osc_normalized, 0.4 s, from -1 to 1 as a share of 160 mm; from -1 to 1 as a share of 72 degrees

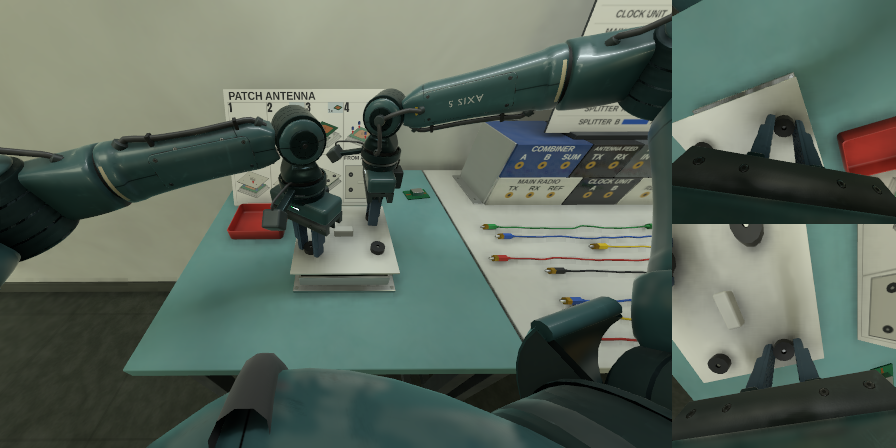R 453 -206 877, 0 0 -100, 95 -30 0, 27. L 400 -58 877, -1 0 -100, 76 65 -1, 26. Base. Head -16 42. Camera 110 -23 1193, 71 -21 -67, -28 -96 0

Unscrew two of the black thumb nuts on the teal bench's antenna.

[0.000, 0.000, 0.000, 0.000, 0.000, 0.654, 0.64, 0.001, -0.003, -0.001, 0.005, 0.000, 0.651, 0.63, 0.000, 0.000, 0.000, 0.000, 0.000]
